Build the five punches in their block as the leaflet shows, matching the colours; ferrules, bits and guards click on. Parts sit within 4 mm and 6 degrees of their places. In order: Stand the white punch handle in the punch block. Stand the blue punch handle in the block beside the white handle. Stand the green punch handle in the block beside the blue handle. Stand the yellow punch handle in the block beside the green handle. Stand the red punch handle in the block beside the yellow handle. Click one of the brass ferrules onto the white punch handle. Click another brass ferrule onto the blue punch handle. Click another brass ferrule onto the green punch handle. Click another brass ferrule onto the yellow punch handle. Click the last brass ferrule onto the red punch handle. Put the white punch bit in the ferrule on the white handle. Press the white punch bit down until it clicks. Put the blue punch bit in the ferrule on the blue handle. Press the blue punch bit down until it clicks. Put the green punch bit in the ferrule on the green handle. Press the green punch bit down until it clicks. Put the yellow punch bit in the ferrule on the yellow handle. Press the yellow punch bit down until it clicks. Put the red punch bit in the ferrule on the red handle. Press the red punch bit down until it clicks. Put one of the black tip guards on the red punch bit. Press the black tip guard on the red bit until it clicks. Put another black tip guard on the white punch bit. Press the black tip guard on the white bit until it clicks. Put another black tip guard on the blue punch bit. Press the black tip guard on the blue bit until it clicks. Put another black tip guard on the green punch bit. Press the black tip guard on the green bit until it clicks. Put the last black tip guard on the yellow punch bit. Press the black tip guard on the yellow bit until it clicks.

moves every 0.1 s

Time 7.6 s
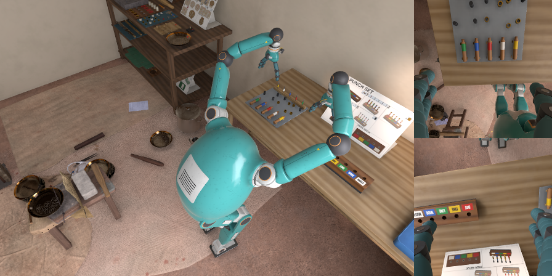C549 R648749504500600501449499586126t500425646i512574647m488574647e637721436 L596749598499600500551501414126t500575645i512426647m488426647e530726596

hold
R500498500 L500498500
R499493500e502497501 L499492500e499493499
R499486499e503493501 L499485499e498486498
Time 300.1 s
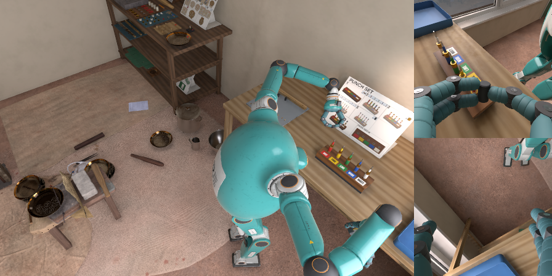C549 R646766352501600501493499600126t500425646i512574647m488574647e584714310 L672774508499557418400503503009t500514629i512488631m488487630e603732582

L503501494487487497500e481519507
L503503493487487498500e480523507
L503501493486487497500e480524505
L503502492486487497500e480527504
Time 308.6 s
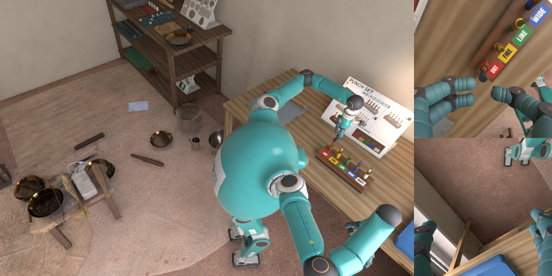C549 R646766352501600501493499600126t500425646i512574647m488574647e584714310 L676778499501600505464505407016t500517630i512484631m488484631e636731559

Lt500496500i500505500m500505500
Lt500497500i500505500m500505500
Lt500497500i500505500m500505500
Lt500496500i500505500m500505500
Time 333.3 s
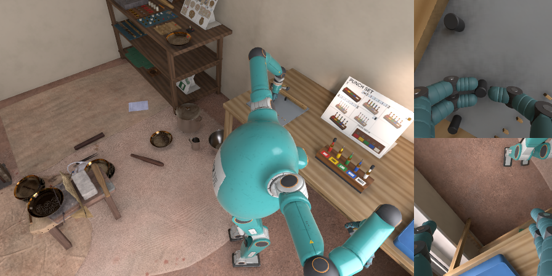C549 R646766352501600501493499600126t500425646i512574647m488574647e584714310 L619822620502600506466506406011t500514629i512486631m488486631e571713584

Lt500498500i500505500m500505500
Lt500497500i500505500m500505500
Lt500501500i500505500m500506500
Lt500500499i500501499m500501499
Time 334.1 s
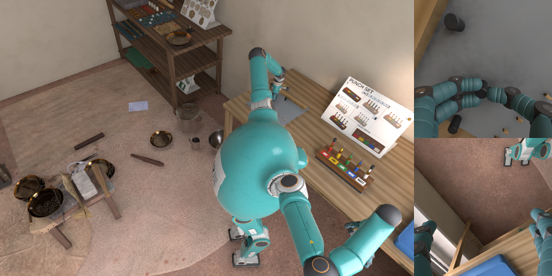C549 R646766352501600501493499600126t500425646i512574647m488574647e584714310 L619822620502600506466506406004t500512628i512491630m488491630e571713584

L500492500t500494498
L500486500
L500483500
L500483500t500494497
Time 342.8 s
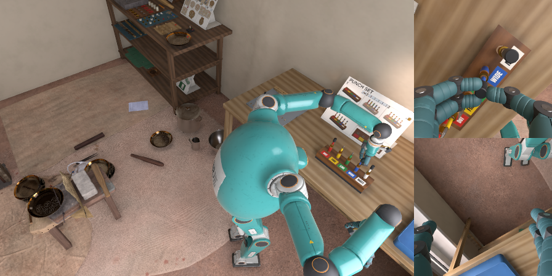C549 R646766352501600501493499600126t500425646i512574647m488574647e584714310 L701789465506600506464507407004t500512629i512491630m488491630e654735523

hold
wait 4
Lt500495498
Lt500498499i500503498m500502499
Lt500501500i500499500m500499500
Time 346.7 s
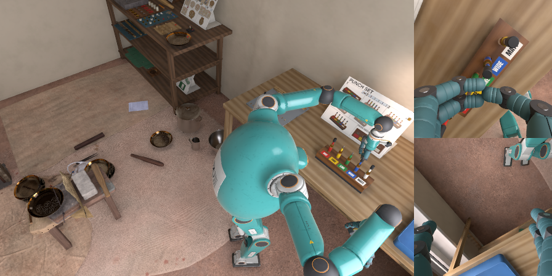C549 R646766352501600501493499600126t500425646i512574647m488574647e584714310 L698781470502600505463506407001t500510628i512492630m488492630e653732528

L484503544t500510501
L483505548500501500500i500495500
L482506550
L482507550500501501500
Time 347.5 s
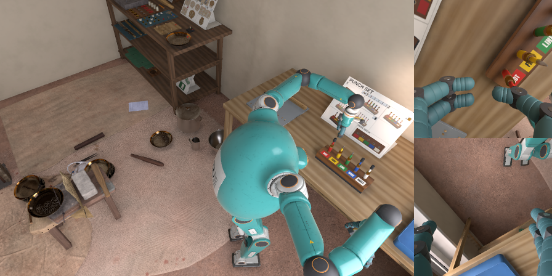C549 R646766352501600501493499600126t500425646i512574647m488574647e584714310 L683786512502600505460506408021t500520629i512482631m488482631e631733565

L482506549
L482506549500501500500
L483506549500502501500
L483506549
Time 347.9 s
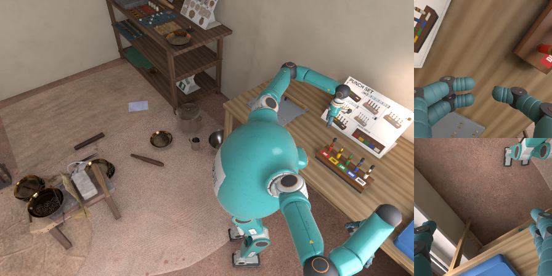C549 R646766352501600501493499600126t500425646i512574647m488574647e583714310 L676788531503600505459505409021t500520629i512482631m488482631e614730577

L482506549501501500500
L482505549
L482505549500501500500
L482506550
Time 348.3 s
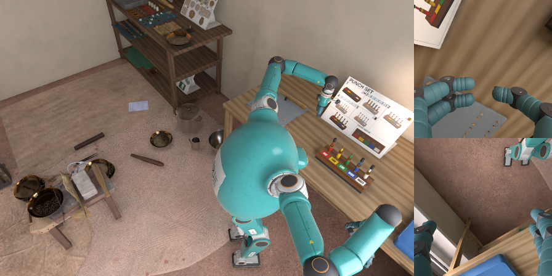C549 R646766352501600501493499600126t500425646i512574647m488574647e584714310 L668791556503600505457506410021t500520629i512482631m488482631e598726583

L482506550501501500500
L482506549
L482506549500501501500
L482506549
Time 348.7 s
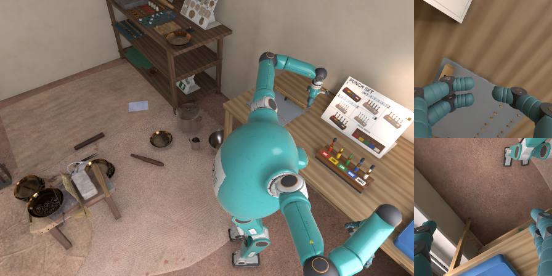C549 R646766352501600501493499600126t500425646i512574647m488574647e584714310 L660794578502600505456505410021t500520629i512482631m488482631e586720585

L483505550500501500500
L482505550
L482506549501501500500
L483506549
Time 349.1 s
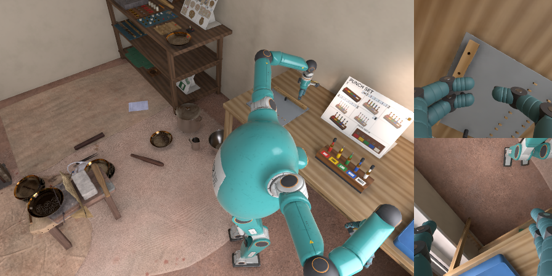C549 R646766352501600501493499600126t500425646i512574647m488574647e584714310 L654796597502600505455505411021t500520629i512482631m488482631e580717585

L482506549501501500500
L482506549
L484505545500501500500
L487504536
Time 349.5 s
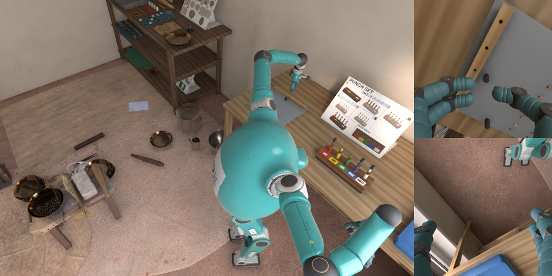C549 R646766352501600501493499600126t500425646i512574647m488574647e584714310 L646799621502600505454505412021t500520629i512482631m488482631e580719586

L490503526501501500500
L494502515
L497501507
hold
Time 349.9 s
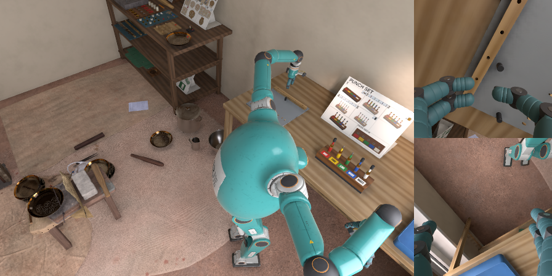C549 R646766352501600501493499600126t500425646i512574647m488574647e584714310 L643800629503600505453506412021t500520629i512482631m488482631e581721586

hold
L501500500
B497500506
B489499521
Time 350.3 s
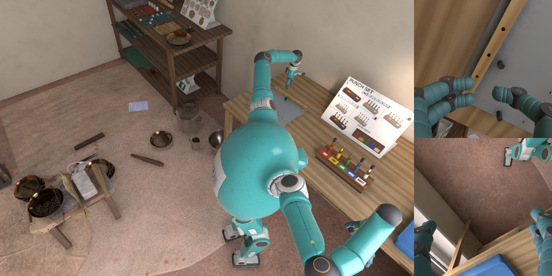C549 R647766353500600501492499600126t500425646i512574647m488574647e584714310 L640800630502600506454506411021t500520629i512482631m488482631e580721586

B481497537
B476496545
B478497541
B486498525
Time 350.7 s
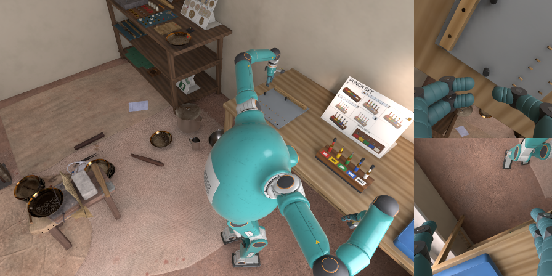C549 R647766361501600501480499598126t500425646i512574647m488574647e591714311 L606799635502600506465506406021t500520629i512482631m488482631e554721584

hold
hold
hold
hold
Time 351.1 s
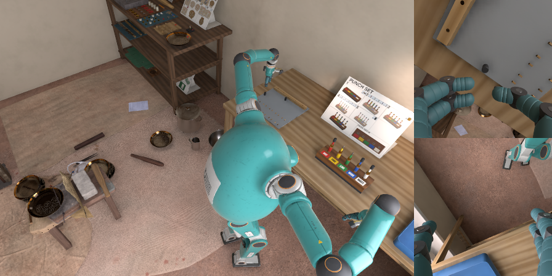C549 R649766361500600501479499598126t500425646i512574647m488574647e592714311 L607800635502600506465506406021t500520629i512482631m488482631e551721584

hold
L499500500
hold
hold
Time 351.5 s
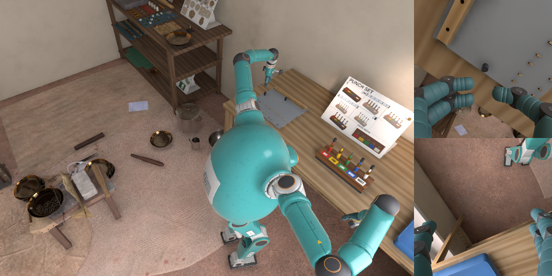C549 R649766361500600501479499598126t500425646i512574647m488574647e592714311 L606800635502600506466506406021t500520629i512482631m488482631e551721584

hold
hold
L500508500
L500517500
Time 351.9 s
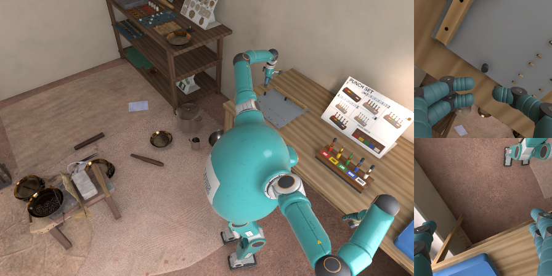C549 R648766361500600501479499598126t500425646i512574647m488574647e592714311 L606801635502600506466506406021t500520629i512482631m488482631e551722584

L499523500
L499523500
L499518500
L500510500
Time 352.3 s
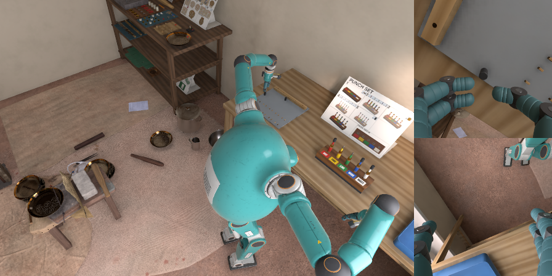C549 R648766361500600501479499598126t500425646i512574647m488574647e592714311 L606811635502600506466506406021t500520629i512482631m488482631e553725584

L500504500
hold
hold
hold
L500504500
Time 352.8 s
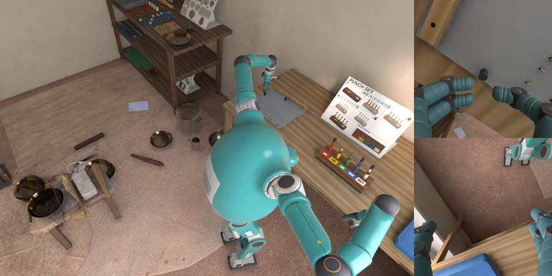C549 R648766361500600501479499598126t500425646i512574647m488574647e592714311 L606811635502600506466506406021t500520629i512482631m488482631e553726584

L500509500
L501514500500500499500
L501517500
L501517500
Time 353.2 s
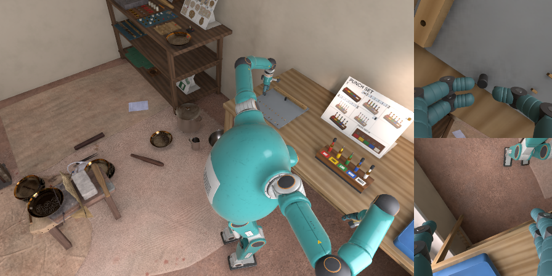C549 R648766361500600501479499598126t500425646i512574647m488574647e592714311 L606818635503600506466506406021t500520629i512482631m488482631e554729585

L501514500
L500510500
L500506500
L500503500
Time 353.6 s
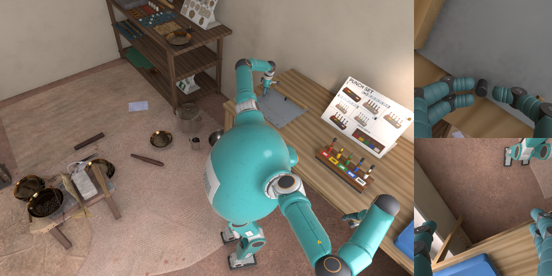C549 R648766361500600501479499598126t500425646i512574647m488574647e592714311 L606822635503600506466506406021t500520629i512482631m488482631e555731585

hold
hold
Lt500494500i500505500m500505500
hold
Lt500495500i500505500m500505500
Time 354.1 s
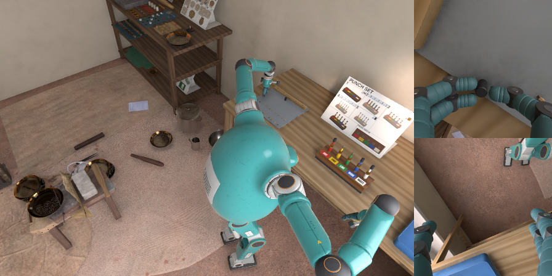C549 R648766361500600501479499598126t500425646i512574647m488574647e592714311 L606822635503600506466506406012t500515629i512486631m488486631e555732585

Lt500497500i500505500m500505500
Lt500497500i500505500m500505500
Lt500497500i500505500m500505500
Lt500502500i500499500m500505500
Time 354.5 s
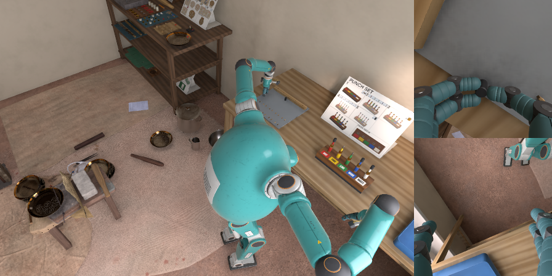C549 R648766361500600501479499598126t500425646i512574647m488574647e592714311 L606822635503600506466506406006t500513630i512489631m488490631e555732585

Lt500499499i500501499m500501499
Lt500496497i500504498m500502498
Lt500494497i500505498m500503498
L500498500i500504498m500503498
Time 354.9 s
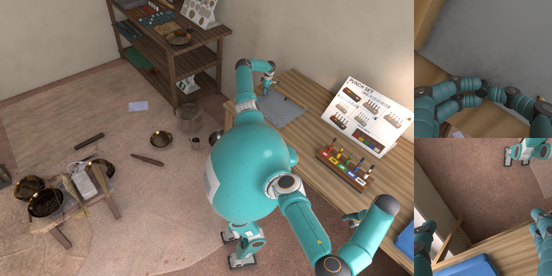C549 R648766361500600501479499598126t500425646i512574647m488574647e592714311 L606822635503600506466506406004t500512629i512490631m488492630e555732585

L500494500i500504498m500504498
L500489500i500505498
L500485499
L500483500
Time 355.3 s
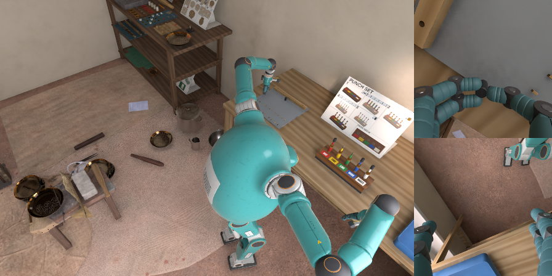C549 R648766361500600501479499598126t500425646i512574647m488574647e592714311 L606816635503600506466507406004t500512629i512490631m488492630e554729585

L500484500
L500489500
L500494500
hold
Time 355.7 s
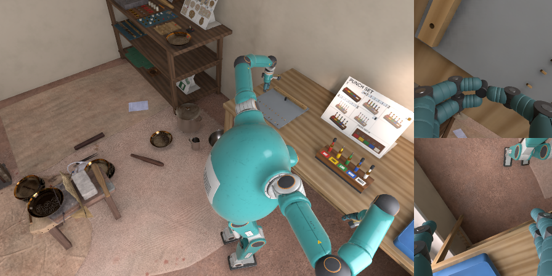C549 R648766361500600501479499598126t500425646i512574647m488574647e592714311 L606812635503600506466506406004t500512629i512490631m488492630e553726585

hold
hold
L505496492
L510491483
L515486472
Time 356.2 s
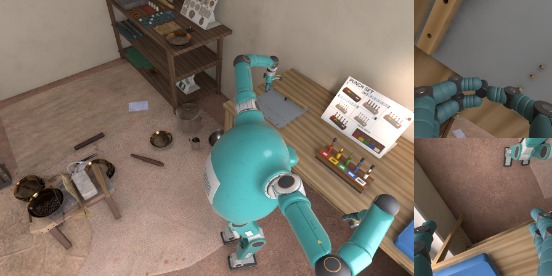C549 R648766361500600501479499598126t500425646i512574647m488574647e592714311 L608811631503600506466506406004t500512629i512490631m488492630e552725584

L520483464
L523483459499500500500
L525483457
L525483456
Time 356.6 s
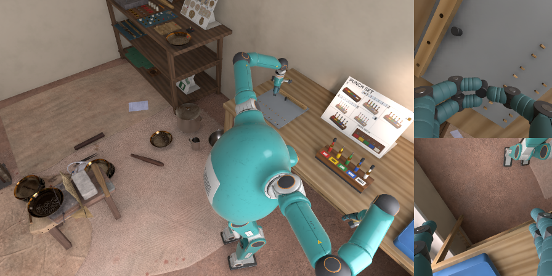C549 R648766361500600501479499598126t500425646i512574647m488574647e592714311 L619802611503600506466506406004t500512629i512490631m488492630e551720583

L525482456499500499500
L525483455
L525483456t500495498i500505497m500503499
L525483456t500496498
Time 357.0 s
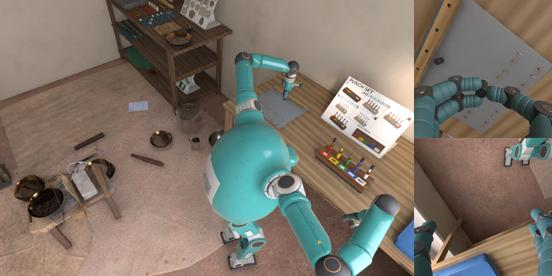C549 R648766361500600501479499598126t500425646i512574647m488574647e592714311 L630794592504600505466506406004t500512629i512490631m488492630e553720583

L525483456
L525484456e521506501
L525483456499501499500
L525482456
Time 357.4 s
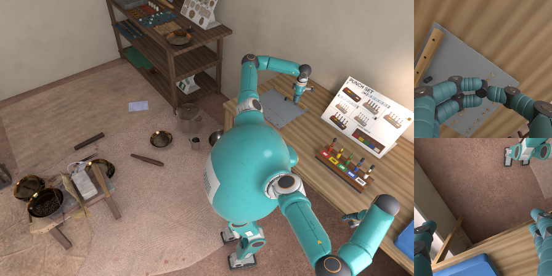C549 R648766361500600501479499598126t500425646i512574647m488574647e592714311 L640786572504600505465506407004t500512629i512490631m488492630e563723584

L525483455
L525484456
L525484456
L525485455
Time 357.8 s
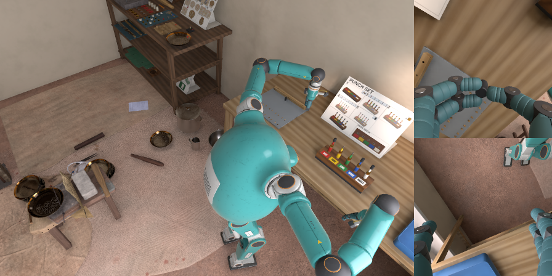C549 R648766361500600501479499598126t500425646i512574647m488574647e592714311 L650780555505600505465506407004t500512629i512490631m488492630e578728581

L525486455
L526490455500500499500
L526494455
L526497453
